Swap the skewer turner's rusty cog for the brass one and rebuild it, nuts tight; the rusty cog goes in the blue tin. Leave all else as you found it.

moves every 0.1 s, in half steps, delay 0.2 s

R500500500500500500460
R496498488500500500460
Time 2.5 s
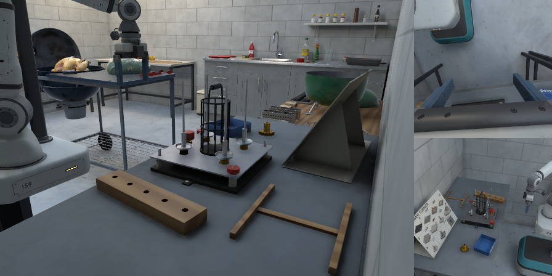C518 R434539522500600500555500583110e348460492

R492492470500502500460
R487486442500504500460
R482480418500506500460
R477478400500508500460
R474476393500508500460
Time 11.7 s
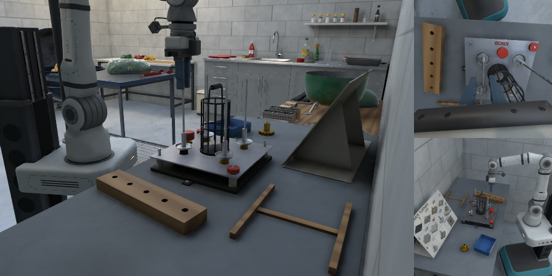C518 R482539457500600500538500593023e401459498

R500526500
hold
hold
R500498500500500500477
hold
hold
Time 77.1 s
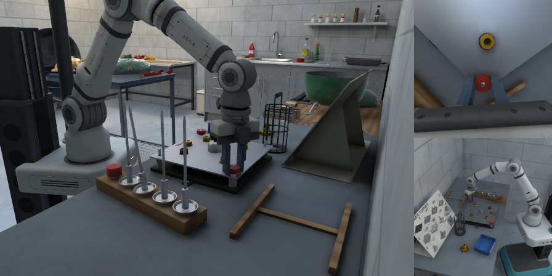C518 R515579424500600500571500570029e445478469

R502500499500376500500
R503500500500374500500
R503500500500374500500
R503500500500376500500
R503500500500376500500
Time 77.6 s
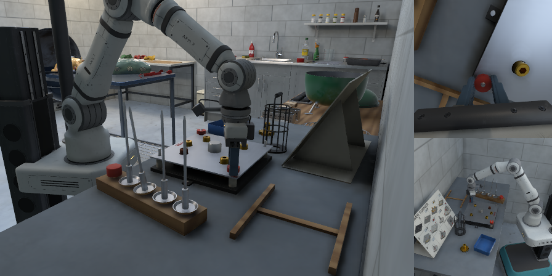C518 R514579424500600500469500595029e445477469

R501500502501374502500
R501500502501374502500
R501500502500376500500
R501500502501376502500
R501500502501378502500
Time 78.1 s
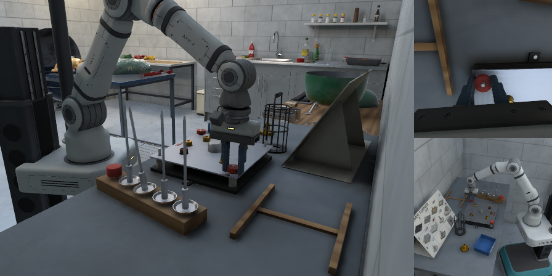C518 R515579424500600500403500525029e445477469

R501500502500392500500
R501500502500412500500
R500500503500448500500
R500500503500480500510
hold
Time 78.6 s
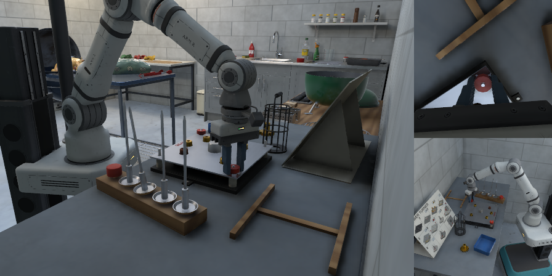C518 R515579424500600500418500443029e445478469

hold
hold
hold
hold
R500498500500534500500
R500498500500568500500
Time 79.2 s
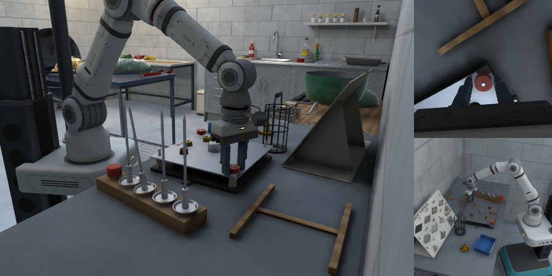C518 R515579424500600500418500443039e445477469

R500500500500598500500
R499500498501614502500
R500500500501622502500
R500500500500624500500
R500500500498624501500
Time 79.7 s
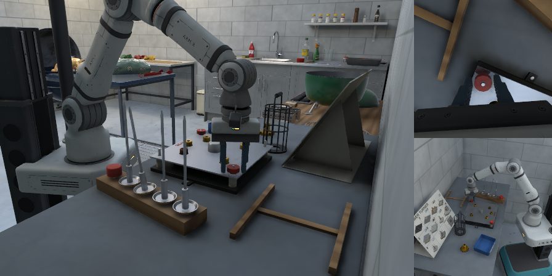C518 R515579424500600500406500535039e445478469

R500498500500626500500
R500500500500626500500
R500500500500624500500
R500500500500624500500
R500500500500624500500
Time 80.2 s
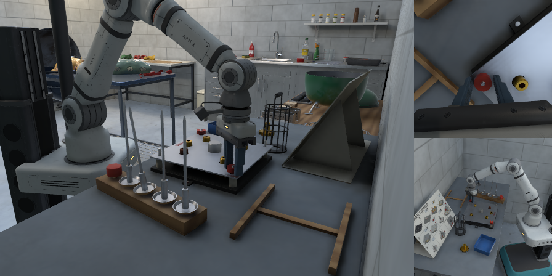C518 R515579424500600500490500599039e445478469

R498498501500626500500
R500500500500626500500
R500500500500624500500
R500500500500624500500
R500498500500624500500
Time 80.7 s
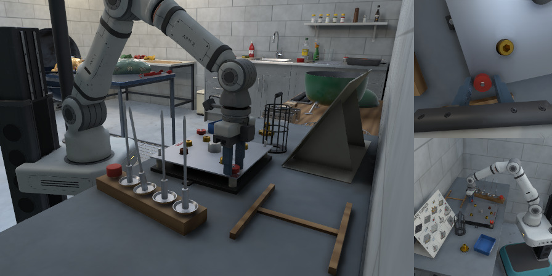C518 R515579424500600500579500562039e445478469

R500500500500626500500
R500500500500626500500
R500500500500624500500
R500498500500624500500
R500500500500626500500
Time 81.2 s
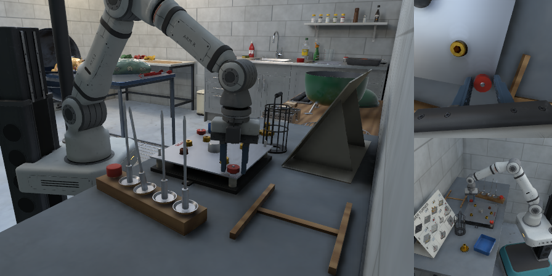C518 R515579424500600500585500447039e446478469

R499500498500626500500
R499500498500622500500
R500500500500606500500
R501500502500586500500
R500498500500550500500
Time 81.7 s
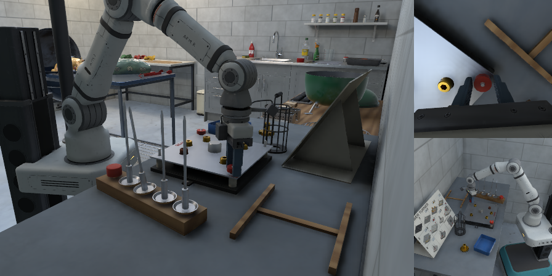C518 R515579424500600500505500400039e446478469

R498498501500520500461
hold
R500500500
hold
hold
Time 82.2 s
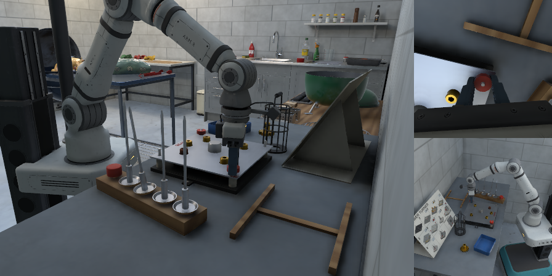C518 R515579424500600500482500402029e445478469

hold
R500500500500466500500
R500500500500432500500
R500500500500402500500
R500500500500386500500
R500500500500378500500
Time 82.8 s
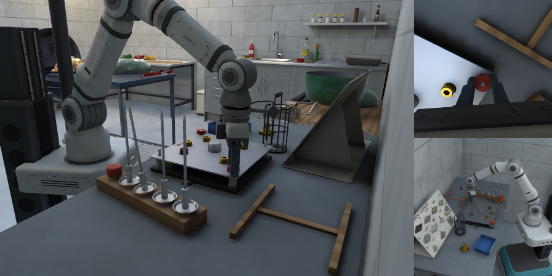C518 R515579424500600500533500406029e445478469

R500500500500376500500
R500500500500374500500
R500500500502374499500
R500500500502376499500
R500500500502376499500
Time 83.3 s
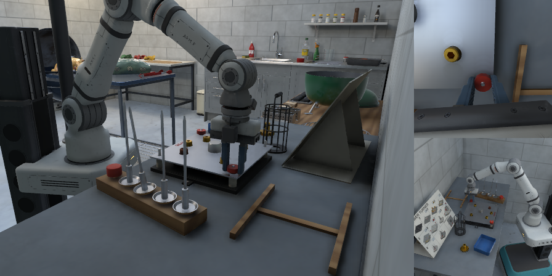C518 R515579424500600500599500488029e445478469

R500500500502376499500
R500500500500374500500
R500500500500374500500
R500500500501374502500
R500500500501376502500
